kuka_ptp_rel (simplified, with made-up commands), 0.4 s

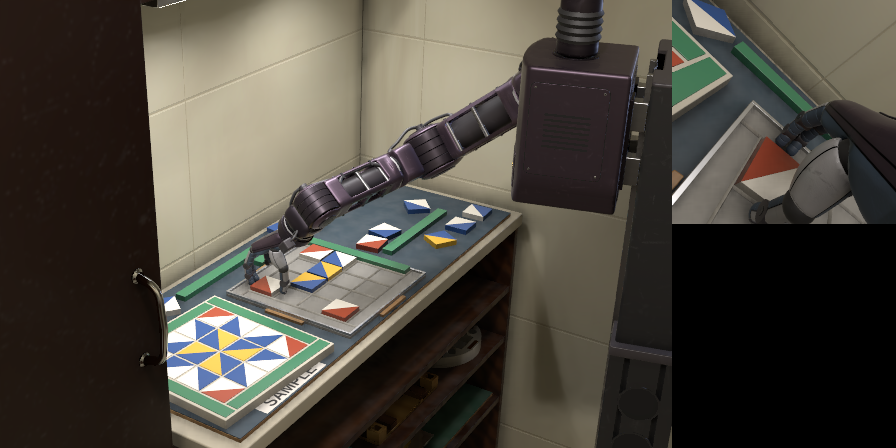R joints 49 15 -75 79 13 -77 81, 555 -19 29, 1 -1 -100, 97 -26 2, 53, tips 13 5 105, 20 71 105, 5 71 106, -9 36 47, -18 35 43. Torso joints 750. Base. Camera -79 1511 933, 28 -86 -43, -95 -32 1

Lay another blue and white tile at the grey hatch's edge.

PTP_REL {A1 0.88, A2 0.92, A3 0.90, A4 2.96, A5 1.00, A6 -2.54, A7 -0.72}
GRIP(55.2)
SET_thumb({thumb_x 0.0, thumb_y -0.6, thumb_z -0.9})
SET_index({index_x 0.0, index_y 1.7, index_z 0.0})
SET_middle({middle_x 0.0, middle_y 2.0, middle_z 0.0})
SET_ring({ring_x 0.0, ring_y -1.2, ring_z 4.2})
SET_little({little_x 1.0, little_y -2.5, little_z 4.8})
